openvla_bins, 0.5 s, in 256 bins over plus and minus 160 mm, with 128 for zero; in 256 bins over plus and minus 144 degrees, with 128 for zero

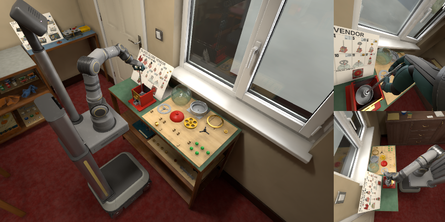R -196 -289 1367, 3 51 86, 98 14 -11, 8, tips 15 25 91, 15 54 92, 5 37 62. Base. Camera 1920, 0 -68 -74

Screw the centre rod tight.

129 128 128 128 109 107 4 128 131 128 128 124 128 128 128 128 128 128 128
